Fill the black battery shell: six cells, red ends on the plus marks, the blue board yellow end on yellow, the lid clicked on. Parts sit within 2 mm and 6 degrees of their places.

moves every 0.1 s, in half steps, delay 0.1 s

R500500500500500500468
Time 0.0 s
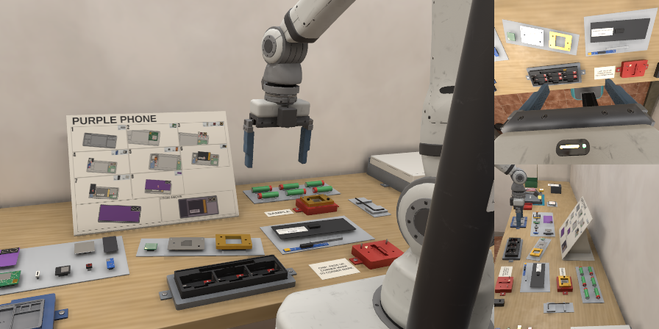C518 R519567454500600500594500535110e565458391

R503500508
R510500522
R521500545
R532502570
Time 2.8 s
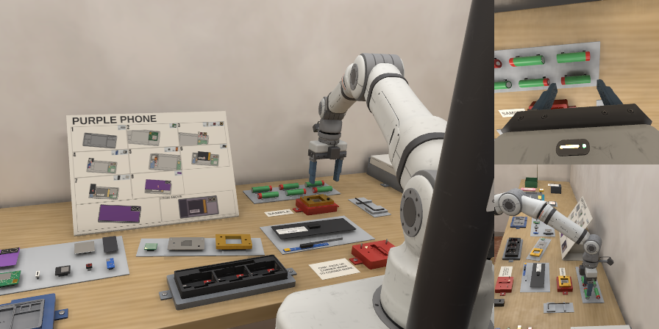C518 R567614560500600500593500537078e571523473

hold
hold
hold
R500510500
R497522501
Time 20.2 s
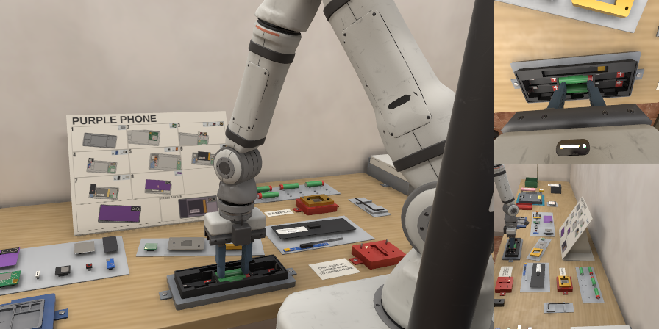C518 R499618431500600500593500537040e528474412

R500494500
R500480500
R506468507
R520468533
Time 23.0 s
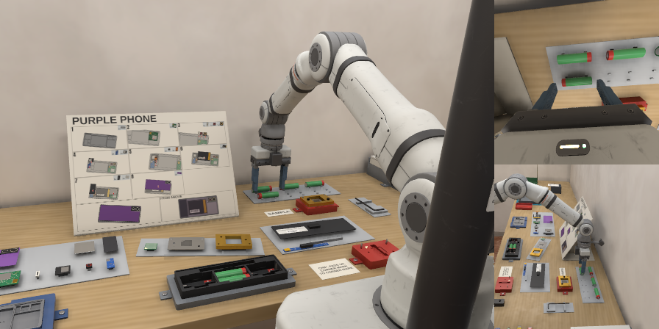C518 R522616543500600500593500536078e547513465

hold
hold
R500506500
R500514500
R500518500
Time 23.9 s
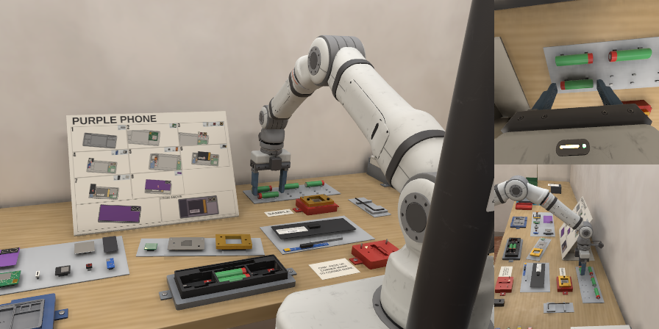C518 R522619543500600500593500536078e547515466

hold
hold
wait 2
R500496500500500500491
R500484500
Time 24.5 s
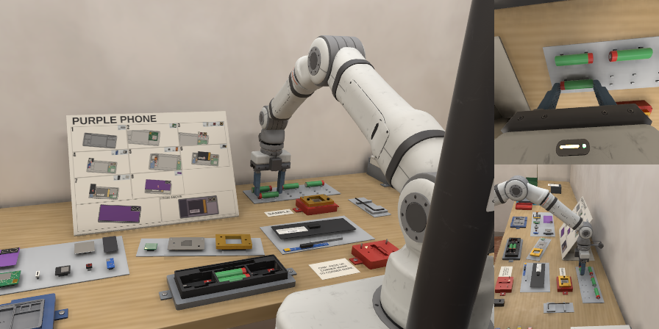C518 R522620543500600500593500536064e547515466

R501468494500496500500
R501452470500480500500
R501444441501460498500
R502456406501436498500
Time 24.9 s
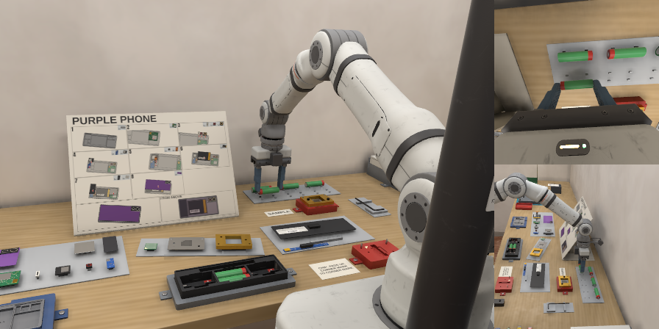C518 R522614541500600500591500541064e547510464

R500478381500418500500
R498494367498408499500
R494498365498404499500
R490498365498402499500
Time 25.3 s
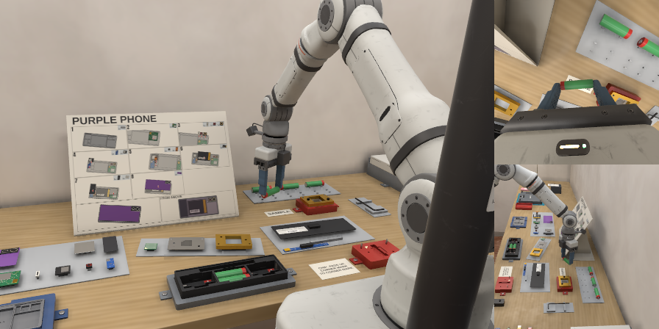C518 R522609519500600501558499582064e547492451

R483498364500402500500
R475498367500402500500
R468498369498402499500
R459500373498402499500
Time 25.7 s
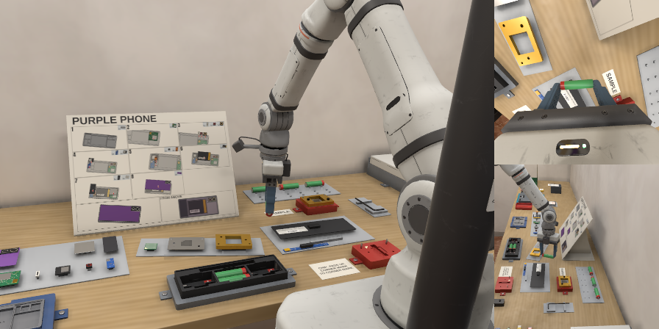C518 R519609491500600501492499600064e546480437

R450500375498400499500
R442498378500400500500
R436498382499402502500
R429500386497404501500
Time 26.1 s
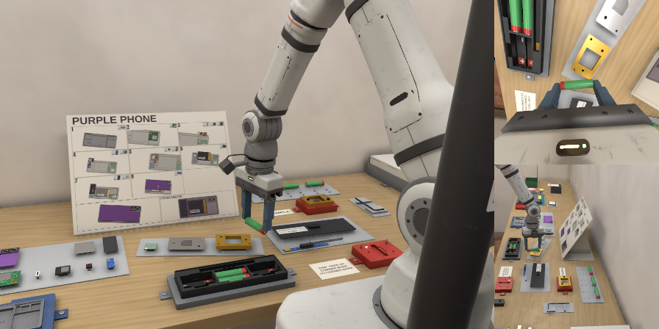C518 R508609463500600501424500565064e539472421

R423500390498404499500
R420500392500406500500
R419498399499410502500
R429500414497422501500
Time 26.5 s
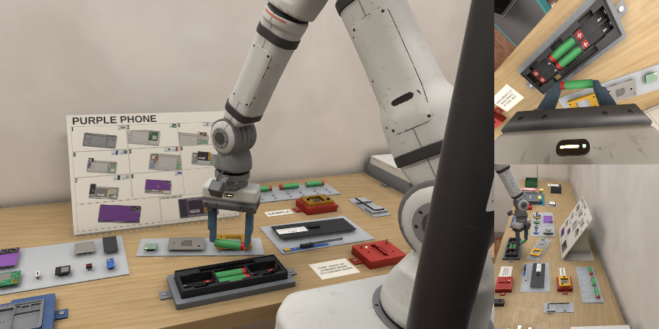C518 R493609440500600501400500504064e531471409

R441504433497438501500
R458512457499460502500
R476518476499478502500
R489516490500490500500
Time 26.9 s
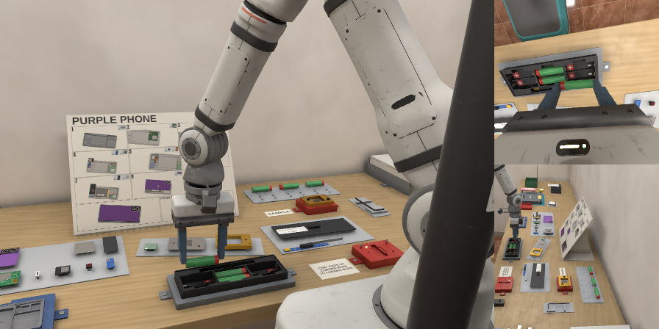C518 R483610428500600500406500467064e526472405

R495512496
R498506499
hold
hold
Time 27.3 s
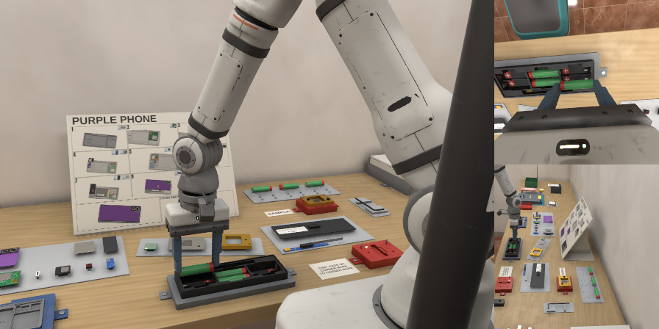C518 R482612427500600500407500462064e523474405

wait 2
R501502503
R501506503
R499512502
R500516500
